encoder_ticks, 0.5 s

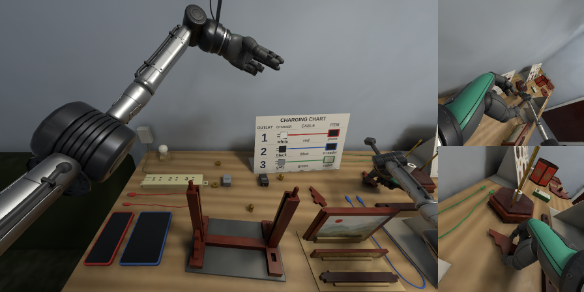R joints 53 41 -18 37 7 -59 84, 589 -657 821, 29 -2 -96, 0 -100 2, 25, tips 15 18 124, 15 73 125, 6 44 68, -10 40 61, -21 40 55. L joints 94 -2 -38 42 94 -72 41, 593 -148 1272, -49 -80 -35, -87 45 19, 33, tips 15 -23 124, 24 -71 125, 6 -71 126, -10 -40 66, -22 -40 59. Torso joints 266. Base. Head 0 30. Camera 136 0 1335, 81 0 -59, 0 -100 0
2649,2513,1841,2464,2126,1379,3002,25,15,18,124,15,73,125,6,44,68,-10,40,61,-21,40,55,3120,2023,1613,2521,3119,1227,2519,33,15,-23,124,24,-71,125,6,-71,126,-10,-40,66,-22,-40,59,266,0,0,2048,2048,2390

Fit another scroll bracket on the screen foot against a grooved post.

2456,2622,1874,2875,2150,1228,3119,10,16,34,121,17,57,122,6,44,64,-10,41,57,-21,40,52,3123,2024,1613,2523,3119,1226,2522,33,15,-22,124,24,-71,125,6,-71,125,-10,-40,66,-22,-40,59,264,0,0,2048,2047,2390
